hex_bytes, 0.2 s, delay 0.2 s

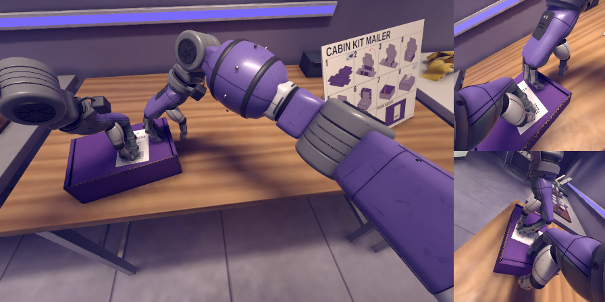R -147 359 361, 5 100 -3, -100 5 -5, 47, tips 15 15 125, 21 78 125, 4 76 124, -12 79 122. L -227 360 302, 18 96 -20, 6 -22 -97, 0, tips 15 -41 124, 20 -51 125, 5 -49 124, -12 -49 121. Base. Head 0 49. Camera 449, 0 76 65, 100 0 0

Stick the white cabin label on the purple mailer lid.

8008008008008008007128008008008008008008008008008008008008097C17668927B3775FFF7FE82880E7FE7E980C7FF7FB80C8007F680C800800800800800
